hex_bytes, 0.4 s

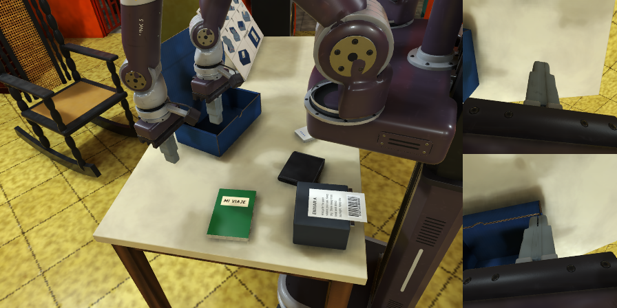R -93 496 712, -2 100 -4, -55 -5 -84, 0. L -191 494 572, 2 100 4, -55 5 -84, 0. Base. Camera 634, -7 66 75, 99 11 0

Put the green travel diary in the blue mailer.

8077F17F7800800800F2580B7FA7F9800800800FFA7206D0A81
